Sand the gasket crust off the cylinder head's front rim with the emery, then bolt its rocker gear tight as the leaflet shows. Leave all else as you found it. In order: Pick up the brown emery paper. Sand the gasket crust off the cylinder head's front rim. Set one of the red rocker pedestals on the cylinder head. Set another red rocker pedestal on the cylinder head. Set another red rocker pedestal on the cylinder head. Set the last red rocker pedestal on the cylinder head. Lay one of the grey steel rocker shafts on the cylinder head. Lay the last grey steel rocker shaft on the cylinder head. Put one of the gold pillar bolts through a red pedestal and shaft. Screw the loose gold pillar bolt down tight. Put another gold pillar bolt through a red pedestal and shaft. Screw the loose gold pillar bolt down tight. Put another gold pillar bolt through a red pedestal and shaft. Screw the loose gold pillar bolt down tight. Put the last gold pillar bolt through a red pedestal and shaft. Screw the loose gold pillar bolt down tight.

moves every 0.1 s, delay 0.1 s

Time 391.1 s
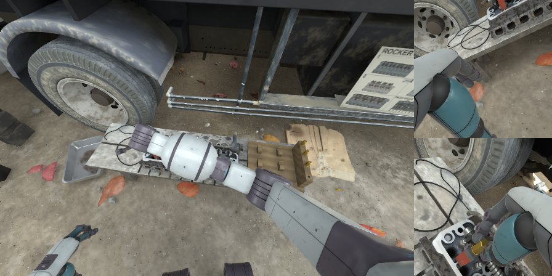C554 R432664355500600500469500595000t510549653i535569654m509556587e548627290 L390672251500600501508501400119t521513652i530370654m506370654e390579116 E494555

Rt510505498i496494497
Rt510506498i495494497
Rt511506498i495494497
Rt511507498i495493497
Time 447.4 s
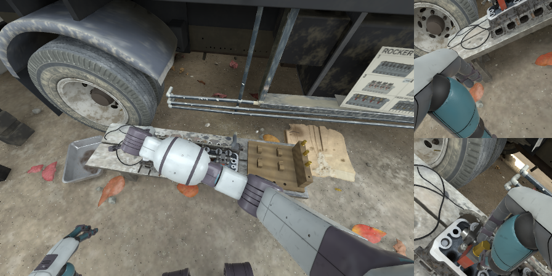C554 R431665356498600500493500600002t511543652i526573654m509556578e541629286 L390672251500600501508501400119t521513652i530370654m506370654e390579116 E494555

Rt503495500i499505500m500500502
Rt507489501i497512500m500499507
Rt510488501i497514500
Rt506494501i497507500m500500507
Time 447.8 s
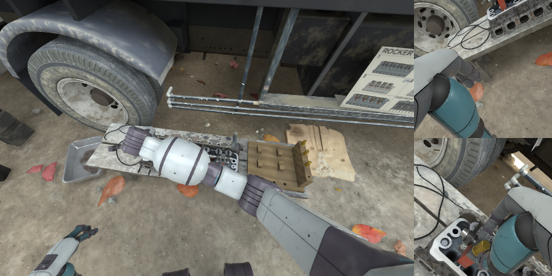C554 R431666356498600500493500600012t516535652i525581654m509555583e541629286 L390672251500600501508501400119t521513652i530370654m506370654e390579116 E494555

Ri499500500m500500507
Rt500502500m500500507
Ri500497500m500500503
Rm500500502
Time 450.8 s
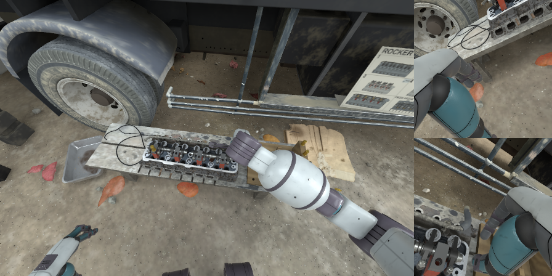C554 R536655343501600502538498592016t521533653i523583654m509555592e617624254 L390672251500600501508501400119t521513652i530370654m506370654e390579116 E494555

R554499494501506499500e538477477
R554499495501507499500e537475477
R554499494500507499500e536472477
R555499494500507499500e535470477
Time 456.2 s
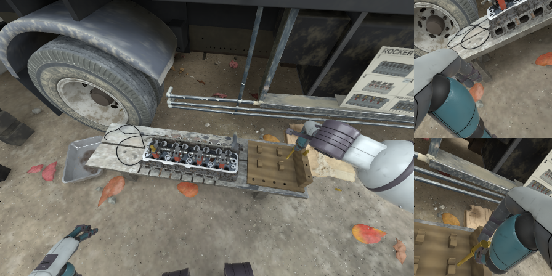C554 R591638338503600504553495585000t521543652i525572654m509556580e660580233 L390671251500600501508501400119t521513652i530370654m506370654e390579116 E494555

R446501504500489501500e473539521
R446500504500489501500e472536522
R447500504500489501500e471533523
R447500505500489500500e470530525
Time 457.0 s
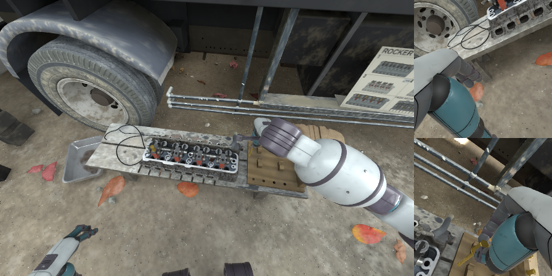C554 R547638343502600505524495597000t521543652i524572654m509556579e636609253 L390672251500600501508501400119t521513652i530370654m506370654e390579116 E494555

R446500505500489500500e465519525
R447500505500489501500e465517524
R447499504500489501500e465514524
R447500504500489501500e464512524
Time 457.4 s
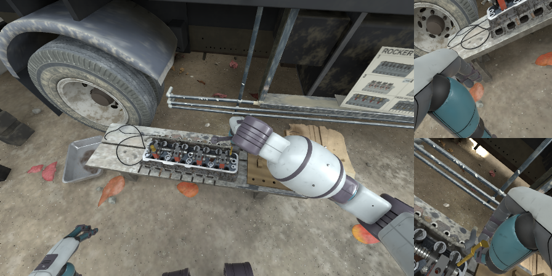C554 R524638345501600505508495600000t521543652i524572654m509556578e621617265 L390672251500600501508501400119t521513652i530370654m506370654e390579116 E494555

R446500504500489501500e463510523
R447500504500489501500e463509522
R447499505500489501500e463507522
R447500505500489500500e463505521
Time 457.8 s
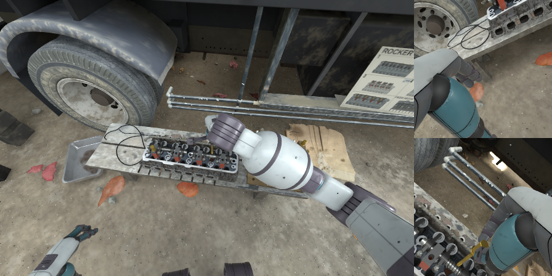C554 R502638347500600505492495600000t521543652i524572654m509556578e605622275 L390672251500600501508501400119t521513652i530370654m506370654e390579116 E494555

R447500504500489500500e462503520
R447499504500490501500e463502519
R448499504500490501500e464501518
R454501503501492501500t509534484e467501514
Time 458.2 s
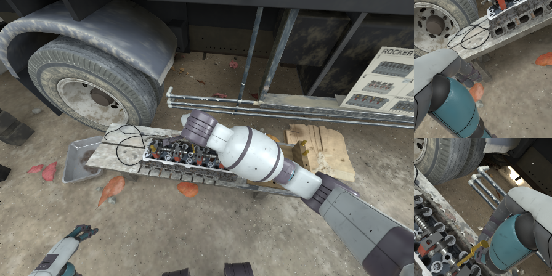C554 R480638350500600505477495597000t521543652i524572654m509556578e589623285 L390672251500600501508501400119t521513652i530370654m506370654e390579116 E494555

R462502501501495501500e471502510
R472503499
R480502500500499501500
R489501499
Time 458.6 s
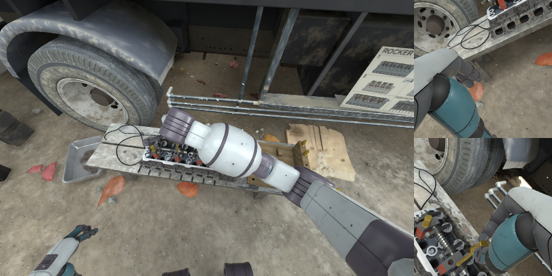C554 R463639351499600505469495595000t523544652i524573654m509556578e576624290 L390672251500600501508501400119t521513652i530370654m506370654e390579116 E494555

hold
R500500500
hold
hold
hold
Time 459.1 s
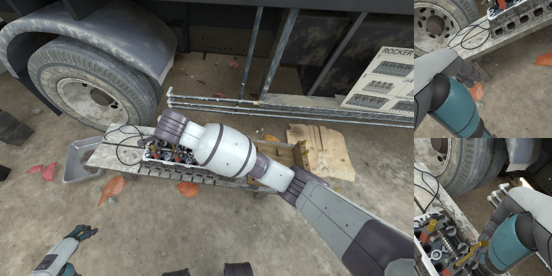C554 R460639351499600505469495595000t523543652i524573654m509556578e574624290 L390671251500600501508501400119t521513652i530370654m506370654e390579116 E494555

R501500500
hold
R501500500t505534485
hold
hold
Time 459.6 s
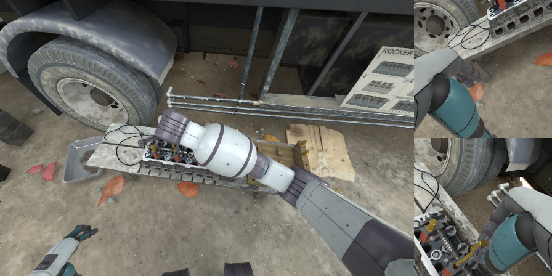C554 R460639351498600505469495595000t523543652i524573654m509556578e574624290 L390671251500600501508501400119t521513652i530370654m506370654e390579116 E494555

hold
R500500500
R501503500
R501505500
R501506500
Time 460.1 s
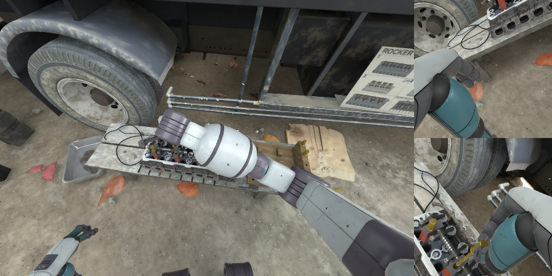C554 R461640351499600505469495595000t523543652i524573654m509556578e574624290 L390672251500600501508501400119t521513652i530370654m506370654e390579116 E494555

R501505500
R500506500
R500506500
R500506500
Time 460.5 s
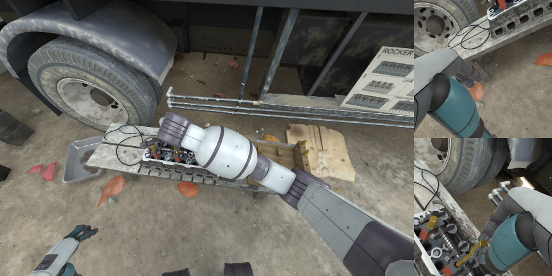C554 R461642351499600505469495595000t523543652i524573654m509556578e575625288 L390671251500600501508501400119t521513652i530370654m506370654e390579116 E494555

R500505500
R500506500
R500506500
R500506500
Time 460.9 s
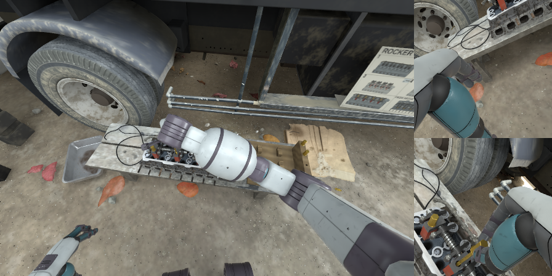C554 R461645351499600505469495595000t523543652i524573654m509556578e575626287 L390671251500600501508501400119t521513652i530370654m506370654e390579116 E494555

R500505500
hold
hold
hold
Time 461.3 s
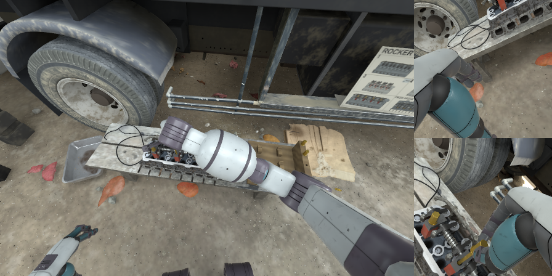C554 R461647351498600505469495595000t523543652i524573654m509556578e575626286 L390671251500600501508501400119t521513652i530370654m506370654e390579116 E494555

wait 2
R500506499e503500499
R500514499501500500500e505502496
R500522499e505504492
R500525500e504505491
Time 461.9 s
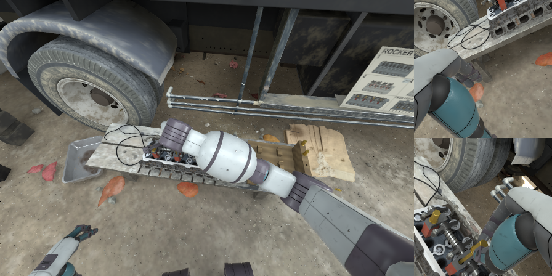C554 R461649351498600505469494595000t523544652i524573654m509556578e576627286 L390672251500600501508501400119t521513652i530370654m506370654e390579116 E494555

R500526500499500500500e502505492
R500524500498500500500e501505494
R500518501497500499500
R500512501496500499500
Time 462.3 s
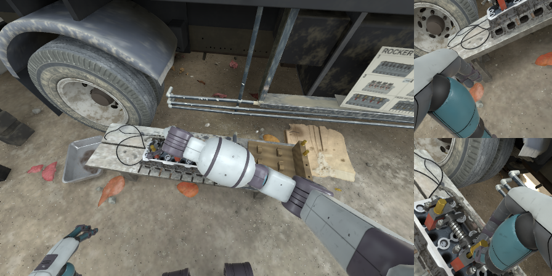C554 R461660351499600504469496595000t523543652i524573654m509556578e577628283 L390672251500600501508501400119t521513652i530370654m506370654e390579116 E494555

R500508501
R500506500
R500504500
hold
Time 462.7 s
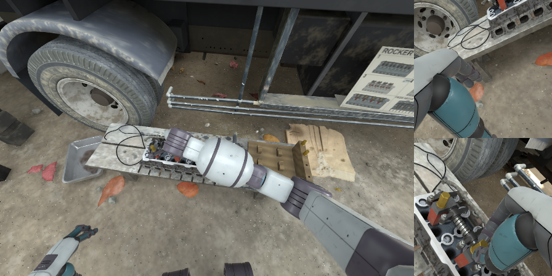C554 R461664351499600501469499595001t523543652i524572654m509556578e576629283 L390671251500600501508501400119t521513652i530370654m506370654e390579116 E494555

R500503500499500499500
Rt504534485
hold
Rt501508498i501492498m500500501
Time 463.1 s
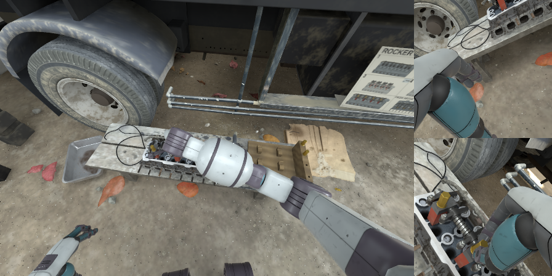C554 R461664351500600500469500595001t523543652i524572654m509556578e576629283 L390671251500600501508501400119t521513652i530370654m506370654e390579116 E494555

Rt500499500i500501500m500500502
Rt500496500i501505500m500500503
R501503500t497497500i504503500m500500503
Rt491500500i508500500m500500503
Rt487504500i511496500m500500503
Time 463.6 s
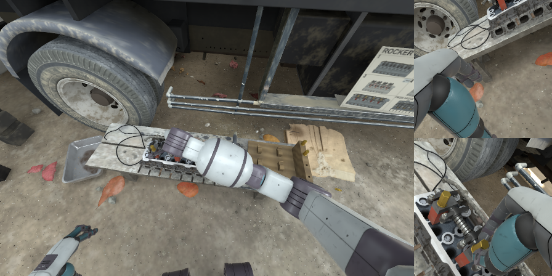C554 R461664350500600500469500595006t522540652i525576654m509556581e576629283 L390671251500600501508501400119t521513652i530370654m506370654e390579116 E494555

Rt488507500i510494500
Rt495508499i506493499m500500502
Rt502509499i499492498
Rt507510499i495490498m500500502
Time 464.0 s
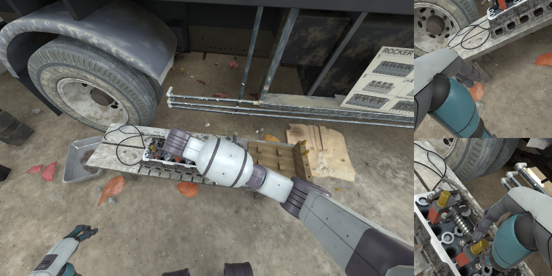C554 R461664350500600500469500595000t509545653i538571654m509556584e576629283 L390671251500600501508501400119t521513652i530370654m506370654e390579116 E494555

Rt509506499
Ri496493498
Rt509505499i496494497
Rt509506499
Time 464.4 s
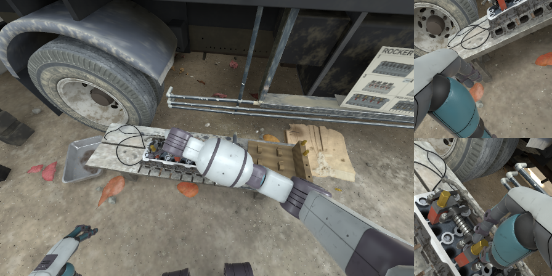C554 R461664351500600500469500595000t512547652i535568655m509556586e576629283 L390671251500600501508501400119t521513652i530370654m506370654e390579116 E494555

Rt510506498i495494497
Rt511507498i495493497
Rt511507497i494492497m500500501
Rt511509497
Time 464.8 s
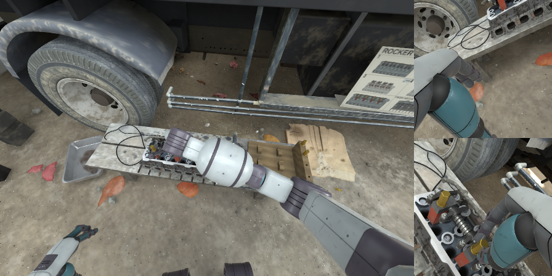C554 R461664351500600500469500595000t515544653i530572655m509556586e576629283 L390671251500600501508501400119t521513652i530370654m506370654e390579116 E494555

hold
Rt505501499i498499499
Rt504499499i499502499
Rt503497499i499504499
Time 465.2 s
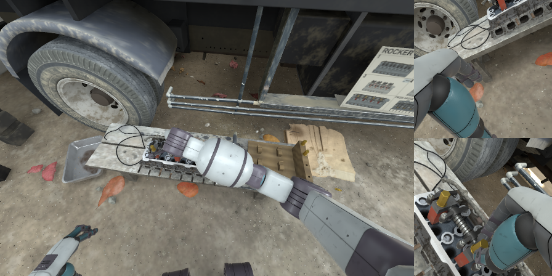C554 R461664351500600500469500595002t522542653i525573655m509556587e576629283 L390671251500600501508501400119t521513652i530370654m506370654e390579116 E494555

Rt500497499i501503499
Rt493499500i505501500
Rt488503500i511497500
Rt486507500i513493500
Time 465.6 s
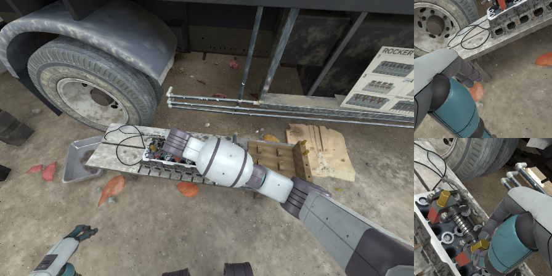C554 R461664350500600500469500595007t523539652i526577654m509556587e576629283 L390671251500600501508501400119t521513652i530370654m506370654e390579116 E494555

Rt491508500i509493500
Rt498508500i501492499
Rt505509499i496491498
Rt508509499i494490498
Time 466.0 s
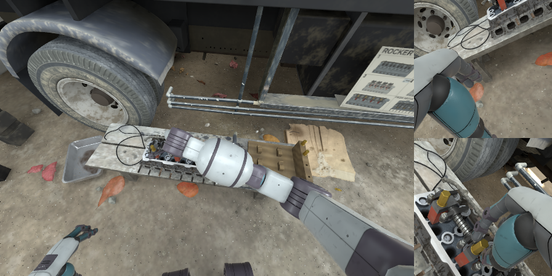C554 R461664350500600500469500595000t510546652i538570654m509556587e576629283 L390671251500600501508501400119t521513652i530370654m506370654e390579116 E494555

Rt509506499i496493498
Ri496494498
Rt509506499i496494497
Rt510506498i496494497
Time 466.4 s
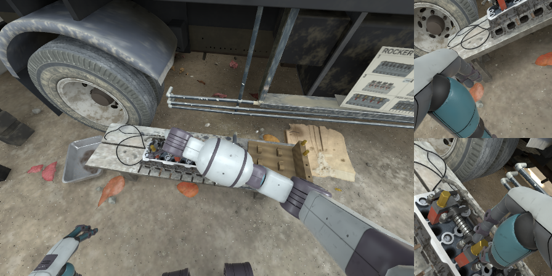C554 R461664351500600500469500595000t512547653i534569655m509556587e576629283 L390671251500600501508501400119t521513652i530370654m506370654e390579116 E494555

Rt510507497i495493496
Rt511507497i495492496
Rt511508497i495492497
R500500500
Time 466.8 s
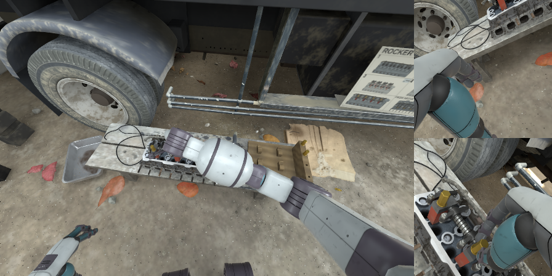C554 R461664351500600500469500595000t516544653i529572654m509556587e576629283 L390671251500600501508501400119t521513652i530370654m506370654e390579116 E494555

Rt509510497
Rt504500499i499500499
Rt503497499i499503499
Rt501497499i499504499
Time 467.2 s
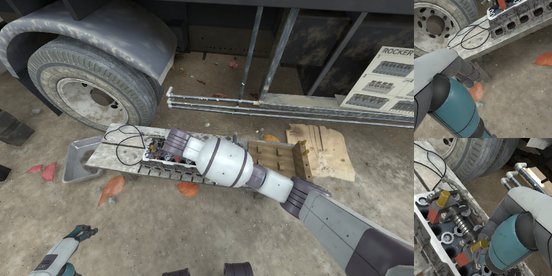C554 R461664351500600500469500595002t523542653i525574655m509556587e576629283 L390671251500600501508501400119t521513652i530370654m506370654e390579116 E494555

Rt496498500i503502500
Rt490501500i509499500
Rt486505500i513495500
Rt488507500i511493500
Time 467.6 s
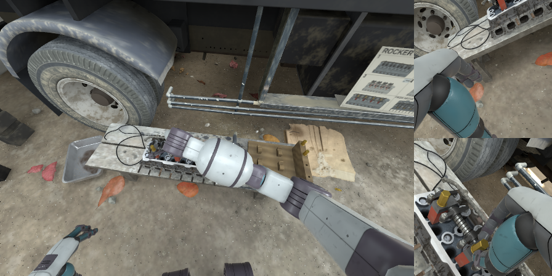C554 R461664351500600500469500595007t520539652i527577654m509556587e576629283 L390671251500600501508501400119t521513652i530370654m506370654e390579116 E494555

Rt495508500i504492500
Rt503509499i498491498
Rt508510499i495490498
Rt509507499i496493498
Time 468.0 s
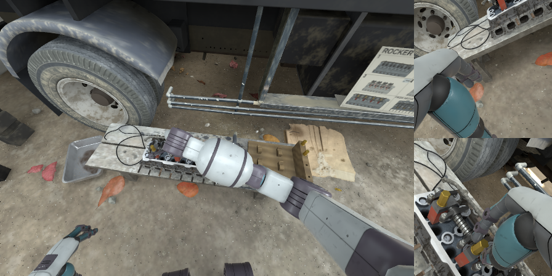C554 R461664351500600500469500595000t510547652i537568654m509556587e576629283 L390671251500600501508501400119t521513652i530370654m506370654e390579116 E494555

Ri496494498
Rt509506499i496494497
Rt509506498i495494497
Rt510506498i495494497
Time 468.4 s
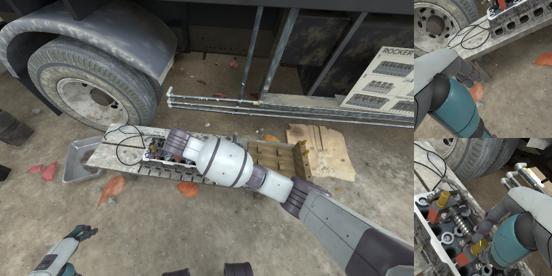C554 R461664351500600500469500595000t512546653i534569655m509556587e576629283 L390671251500600501508501400119t521513652i530370654m506370654e390579116 E494555

Rt511507497i495493496
Rt511508497i495492496
Rt511509497i496491497
hold
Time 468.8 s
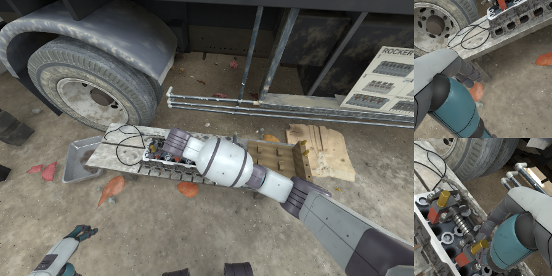C554 R461664351500600500469500595001t517543653i528573654m509556587e576629283 L390671251500600501508501400119t521513652i530370654m506370654e390579116 E494555

Rt505501500i498500500
Rt503498499i499502499
Rt502497499i499504499
Rt499498499i502502499
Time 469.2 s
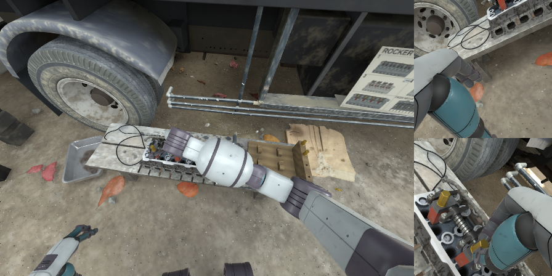C554 R461664351500600500469500595004t523541653i524575654m509556587e576629283 L390671251500600501508501400119t521513652i530370654m506370654e390579116 E494555

Rt492500500i507500500
Rt487504500i512496500
Rt486507500i512494500
Rt492507500i507493500
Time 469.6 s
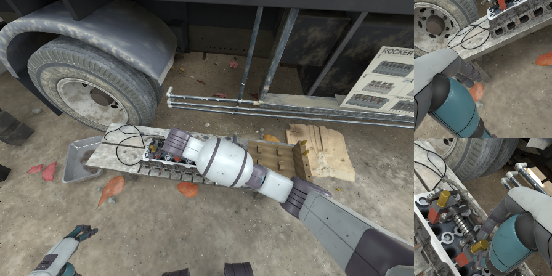C554 R461664351500600500469500595005t517540652i531576654m509556587e576629283 L390671251500600501508501400119t521513652i530370654m506370654e390579116 E494555

Rt500508499i500492499
Rt507509499i496490498
Rt508509499i495490498
Rt509506499i496494498
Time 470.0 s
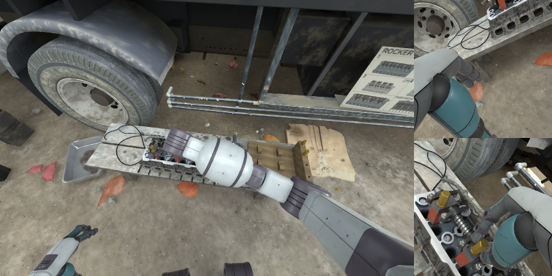C554 R461664351500600500469500595000t511547652i536568654m509556587e576629283 L390671251500600501508501400119t521513652i530370654m506370654e390579116 E494555

Ri496494497
Rt509506499i495494497
Rt510506498i495494497
Rt511507498i495493497
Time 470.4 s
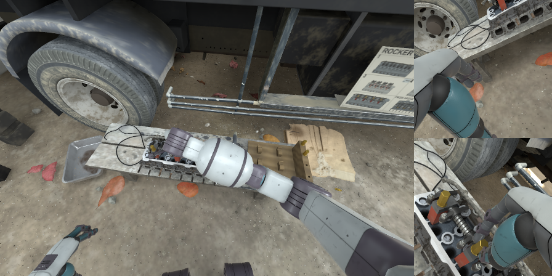C554 R461664351500600500469500595000t513546653i533570654m509556587e576629283 L390671251500600501508501400119t521513652i530370654m506370654e390579116 E494555

Rt511507497i495492497
Rt511509497
Ri497491497
Rt508511497
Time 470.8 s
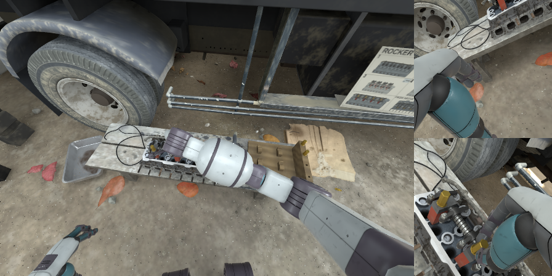C554 R461664351500600500469500595001t519542653i526573655m509556587e576629283 L390671251500600501508501400119t521513652i530370654m506370654e390579116 E494555

Rt504499499i498501499
Rt503497499i499504499
Rt501497499i500504499
R500500500t495498500i505502500
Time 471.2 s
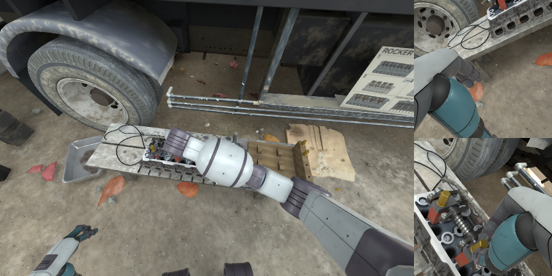C554 R461664351500600500469500595004t524540653i524575654m509556587e576629283 L390671251500600501508501400119t521513652i530370654m506370654e390579116 E494555

Rt489502500i510498500
Rt486506500i513494500
Rt489508500i509493500
Rt497508499i503492499
